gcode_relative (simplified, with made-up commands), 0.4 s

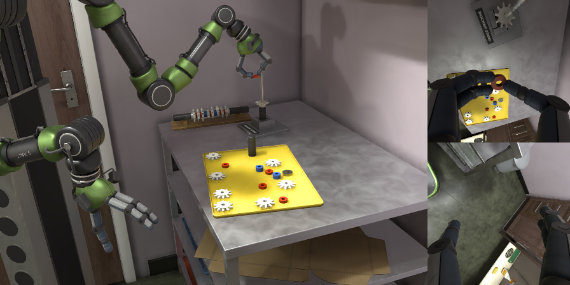R 304 -238 904, 57 -6 -82, 82 -7 57, 126, tips 0 -75 146, 12 74 147, -12 74 147. L 482 534 1046, 15 2 -99, 97 19 15, 12, tips 0 15 128, 12 -14 130, -12 -16 130. Base. Camera 699 -939 1435, -24 89 -39, 97 22 -7

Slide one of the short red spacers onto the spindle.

T1 G91 G1 X0.2 Y0.4 Z0.1
T2 G91 G1 X2.8 Y72.5 Z38.6 A0.2 B-0.1 C2.7 S0.0
